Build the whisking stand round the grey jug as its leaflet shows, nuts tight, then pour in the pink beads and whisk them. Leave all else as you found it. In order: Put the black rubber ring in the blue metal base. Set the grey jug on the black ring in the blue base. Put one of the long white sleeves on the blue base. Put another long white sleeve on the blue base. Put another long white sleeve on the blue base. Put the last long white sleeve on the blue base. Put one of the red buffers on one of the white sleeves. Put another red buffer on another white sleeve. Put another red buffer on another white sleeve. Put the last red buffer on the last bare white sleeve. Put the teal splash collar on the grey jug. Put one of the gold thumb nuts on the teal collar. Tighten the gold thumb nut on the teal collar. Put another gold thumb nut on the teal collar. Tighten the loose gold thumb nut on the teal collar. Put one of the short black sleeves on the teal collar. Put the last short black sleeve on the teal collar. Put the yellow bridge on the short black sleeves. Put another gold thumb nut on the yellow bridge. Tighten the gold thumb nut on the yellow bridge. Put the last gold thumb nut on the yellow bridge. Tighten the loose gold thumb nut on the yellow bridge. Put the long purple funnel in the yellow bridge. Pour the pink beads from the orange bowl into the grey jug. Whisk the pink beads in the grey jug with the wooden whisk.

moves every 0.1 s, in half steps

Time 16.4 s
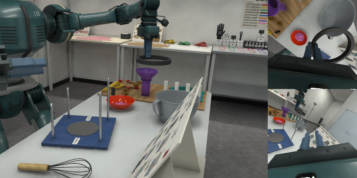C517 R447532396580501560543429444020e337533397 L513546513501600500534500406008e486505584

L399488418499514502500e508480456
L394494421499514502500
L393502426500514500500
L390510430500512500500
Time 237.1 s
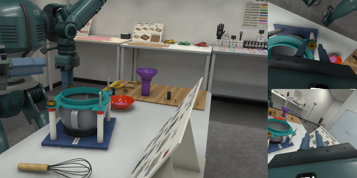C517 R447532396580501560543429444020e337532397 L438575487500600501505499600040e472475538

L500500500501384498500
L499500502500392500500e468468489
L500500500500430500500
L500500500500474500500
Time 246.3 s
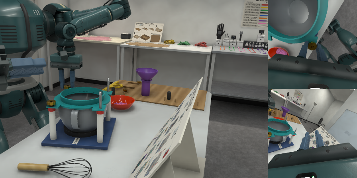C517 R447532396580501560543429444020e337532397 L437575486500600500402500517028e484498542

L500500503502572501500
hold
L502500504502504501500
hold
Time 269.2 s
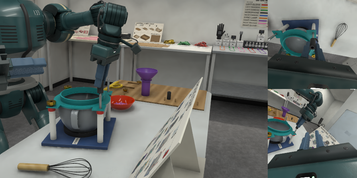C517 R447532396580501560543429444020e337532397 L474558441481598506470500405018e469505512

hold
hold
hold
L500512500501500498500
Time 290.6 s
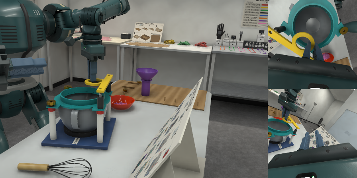C517 R447532396580501560543429444020e337532397 L464562470501600500453500588012e483493542

L500510500
L500512500
L500512500
L500510500
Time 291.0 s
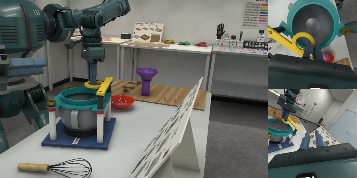C517 R447532396580501560543429444020e337532397 L464564470501600500453500588012e483494542

L500510500
L500510500
L500510500
L500508500
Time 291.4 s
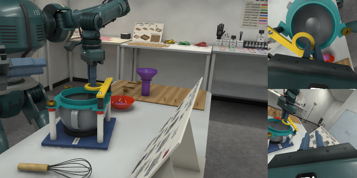C517 R447532396580501560543429444020e337532397 L464566470502600501453500588012e483495541

hold
hold
L500500500500500500500
hold
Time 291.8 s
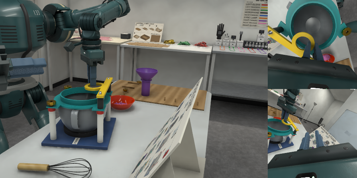C517 R447532396580501560543429444020e337532397 L464566470502600500453501588012e483495541

hold
hold
L500500500500500500515
L500500500500500500513
hold
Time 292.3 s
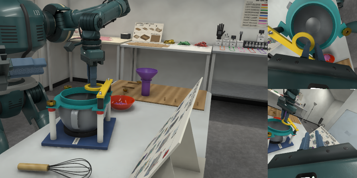C517 R447532396580501560543429444020e337532397 L464566470502600500453501588022e483495541

hold
hold
hold
L500482500499498502518
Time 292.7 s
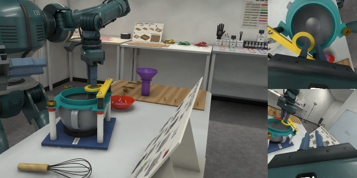C517 R447532396580501560543429444020e337532397 L464566470502600500453501588025e483495541

L502464504
L504444515498494503500
L506436532498490503500
L512444564496484505500
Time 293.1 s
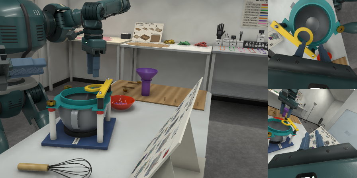C517 R447532396580501560543429444020e337532397 L465555473500600499449501586043e483491547

L518462593497480508500
L521486613496478509500
L524504622494476508500
L522520624494472508500
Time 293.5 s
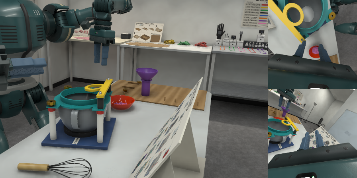C517 R447532396580501560543429444020e337532397 L470551495495600494436501577043e485493573

L522528621494470508500
L522536621493470510500e459554642
L523538620493470510500
L523540620491468508500
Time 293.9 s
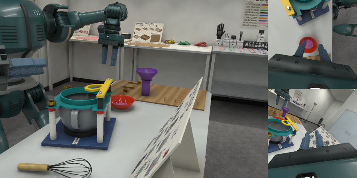C517 R447532396580501560543429444020e337532397 L475557520491599487421501561043e477504604

L523544617492468507500
L523548617492468507500
L524548612491468506500
L525550614491468506500
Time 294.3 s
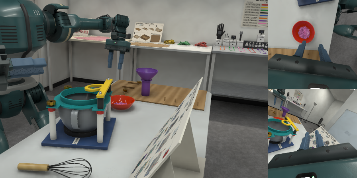C517 R447532396580501560543429444020e337532397 L480567545490597477409500540043e457522627

L525550614492470504500e384568556
L526554612490472503500
L526558609490474503500
L526560609492474501500e415532517
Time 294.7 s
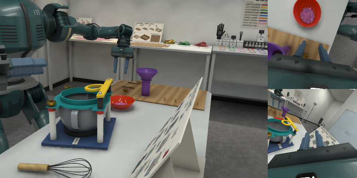C517 R447532396580501560543429444020e337532397 L486578569492594468402499521043e434533636

L526562606493476500500e431528509
L523566597494480501500e449522505
L520566580496484502500e470516500
L515558551497490500500
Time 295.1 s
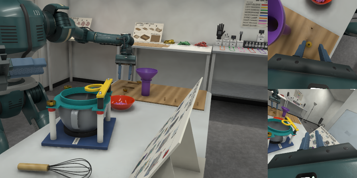C517 R447532396580501560543429444020e337532397 L491592589497593462400499506043e423538638

L508544523
L504524508
L502508501
hold
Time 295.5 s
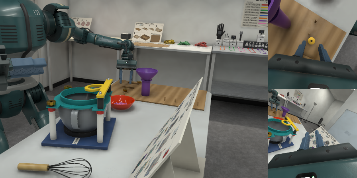C517 R447532396580501560543429444020e337532397 L492598592497592462400499504043e422539637

hold
L503514492
L505530486501500498500
L505538484e511510496
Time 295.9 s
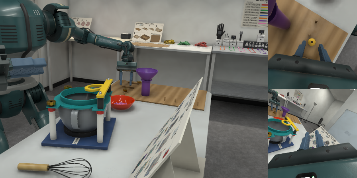C517 R447532396580501560543429444020e337532397 L493601591498593462400499504043e424539637

L502536484
L500524490
hold
hold
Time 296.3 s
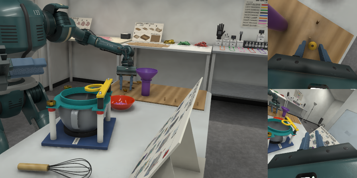C517 R447532396580501560543429444020e337532397 L493606588498593463400500504043e425540637

hold
L500500500500500500460
L500500500500500500460
L500500500500500500460
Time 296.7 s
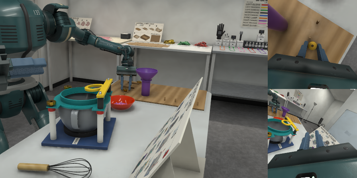C517 R447532396580501560543429444020e337532397 L493606588498593463400500504029e425540637

hold
hold
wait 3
L500480500
L501458496
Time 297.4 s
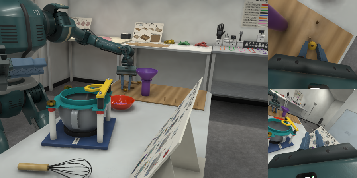C517 R447532396580501560543429444020e337532397 L493605588498593463400500504028e425540637

L497432480500504500500e500492503
L494416461500506500500e509492502
L493410432500508500500e528486499
L491414408500510500500e545482496
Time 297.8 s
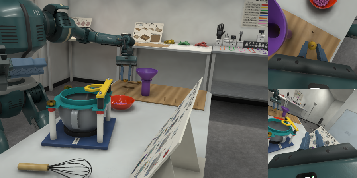C517 R447532396580501560543429444020e337532397 L492588580497593463400500507028e427537637

L489424394500512500500e566478489
L488436389500512500500e578472483
L487444383499514502500e587464477
L488450382499514502500e597450467
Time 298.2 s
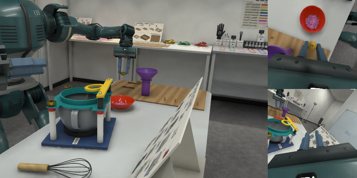C517 R447532396580501560543429444020e337532397 L489574557494593464401500516028e443531634

L488454379497514500500
L488458376498514499500
L488460376498514499500
L488462376499514502500e594420410
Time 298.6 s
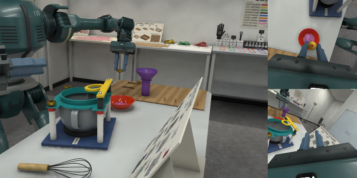C517 R447532396580501560543429444020e337533397 L486565531491593465404500527028e464518621

L489466374499514502500
L492468374498514499500
L489472374498514499500
L489470374498514499500
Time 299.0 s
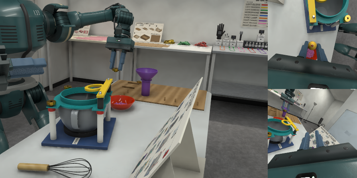C517 R447532396580501560543429444020e337532397 L483558505486593466407500537028e480502599

L490472370497514500500e539452374
L491476371497514500500
L493478372498512499500
L492480370498512499500
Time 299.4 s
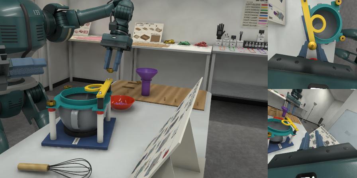C517 R447532396580501560543429444020e337532397 L479553478483593468411499546028e486494571

L491484368497510500500
L491488371497510500500
L492496380498508499500
L494506394498506499500
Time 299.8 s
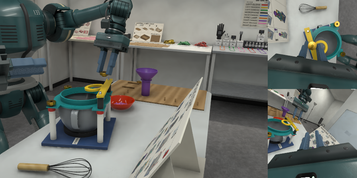C517 R447532396580501560543429444020e337532397 L476551451480593469415499553028e484494544

L497518423
L502524454
L506516479497500498500
L506506495
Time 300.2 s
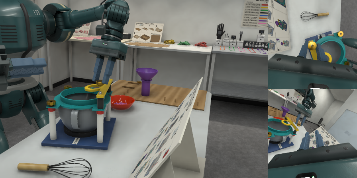C517 R447532396580501560543429444020e337532397 L475555440480593469416499554028e480498532

hold
hold
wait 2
L500502500
L499506502
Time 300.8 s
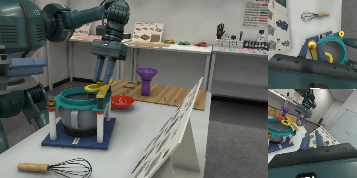C517 R447532396580501560543429444020e337532397 L475555439480593468416501554028e481498532

L499508502
L499508502
L499508502
L499510502
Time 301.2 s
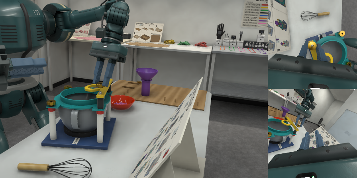C517 R447532396580501560543429444020e337532397 L475557440480593468416501554028e481498533

L499510502499500502500
L499510502
L499508502
L499508502
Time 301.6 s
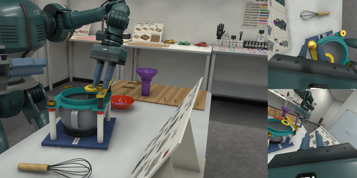C517 R447532396580501560543429444020e337532397 L475559440480592468416500554028e481500533

L500510500
L500510500
L498510499
L500510500
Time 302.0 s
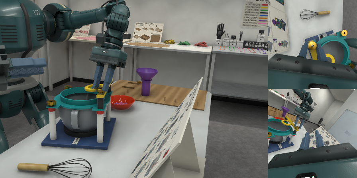C517 R447532396580501560543429444020e337532397 L475561440480592468416500554028e482501533

L500508500
hold
L500500500
hold
hold
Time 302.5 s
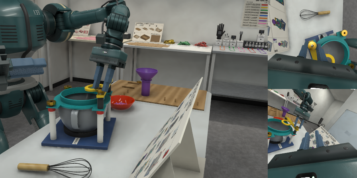C517 R447532396580501560543429444020e337532397 L475561440479592468416500554028e482501533

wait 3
L500500500500502500500
L500500500500512500500
L500500500500524500500
L500500500500532500500
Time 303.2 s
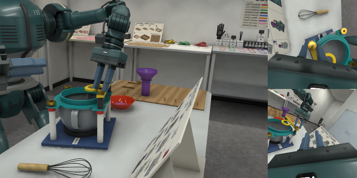C517 R447532396580501560543429444020e337532397 L474561440477592470421500561028e481502532

L500500500500532500500
L500500500500532500500
L500500500500530500500
L500500500500518500500
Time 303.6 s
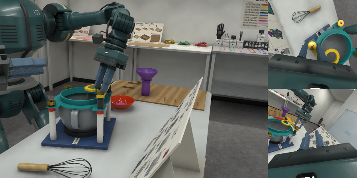C517 R447532396580501560543429444020e337532397 L474561440470592476437500578028e480505528

hold
hold
L500500500500500500514
L500500500500500500512
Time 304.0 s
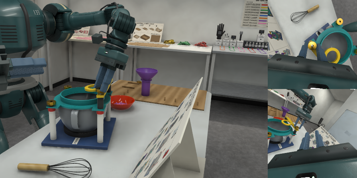C517 R447532396580501560543429444020e337532397 L474561440470592477439500580030e480505528

hold
hold
L500502500501500498500
L502502501508500489500
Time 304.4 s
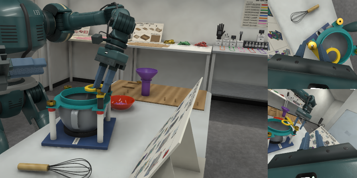C517 R447532396580501560543429444020e337532397 L474561440471593478439500580040e480505528

L502504501516500479500
L502504501521500471500
L502506501527500468500
L502502501524500468500
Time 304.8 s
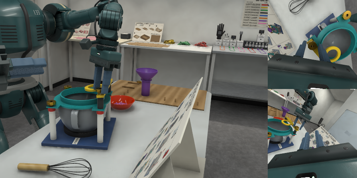C517 R447532396580501560543429444020e337532397 L475562441488599491439500580040e475500521

L502502501519492474500
L502502501512452487500
L502502501505414496500
L502500501501414498500
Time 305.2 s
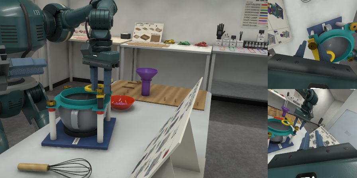C517 R447532396580501560543429444020e337532397 L475562441501600500413501549040e470497516

L500500500500434500500
L498500499500444500500
L498500499500446500500e486478495
L500500500500462500500e480470493
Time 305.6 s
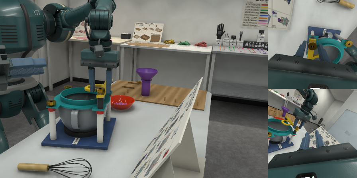C517 R447532396580501560543429444020e337532397 L475562441501600500401501511040e468494515

hold
hold
hold
L500500500500550500460
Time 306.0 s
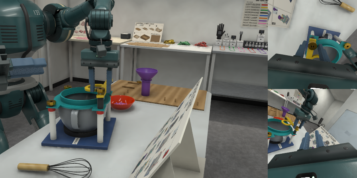C517 R447532396580501560543429444020e337532397 L475562441501600500401501511040e467492515

L500500500500600500500
L500500500499622502500
L500500500500622500500
L500500500498622499500
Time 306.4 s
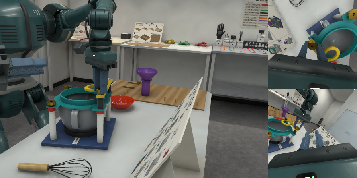C517 R447532396580501560543429444020e337532397 L475562441501600500444501583028e469495516

L500500500498624499500
L502500501498622499500
L502500501497622500500e508508503
L502500501497624500500
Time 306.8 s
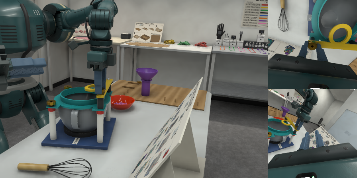C517 R447532396580501560543429444020e337532397 L475562441500600499530501595028e471498516

L502500501497624500500
L502500501497624500500
L502500501497624500500
L502500501497624500500
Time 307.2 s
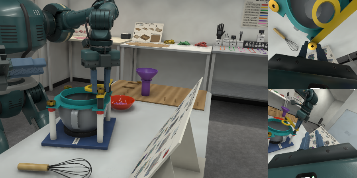C517 R447532396580501560543429444020e337532397 L475562441500600499593500536028e472500517

L502500501499622502500
L502500501500622500500
L502500501500622500500
L502500501500622500500
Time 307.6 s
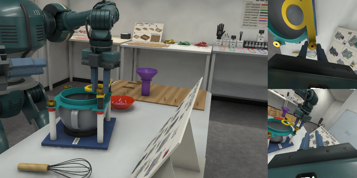C517 R447532396580501560543429444020e337532397 L475563441500600500586500450028e472503517

L503500502500624500500e500502503
L503500502500624500500
L503500502500624500500
L502500501500622500500
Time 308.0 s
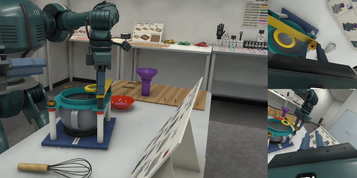C517 R447532396580501560543429444020e337532397 L475563441500600501514501401028e472505516

L502500501498622499500
L503500500498624499500
L504500501500624500500
L503500500500622500500
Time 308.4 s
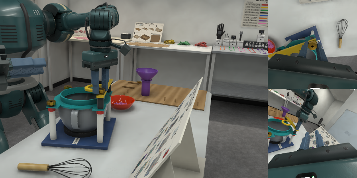C517 R447532396580501560543429444020e337532397 L475563441500600501432501427028e473506516

L503500500497614500500
L503500500497574500500
L503500500500528500500
L503500500500504500500
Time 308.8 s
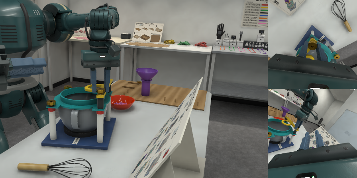C517 R447532396580501560543429444020e337532397 L475563441501600500407501463028e473507516

hold
L500500500500500500500
hold
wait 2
L503500500500450500514
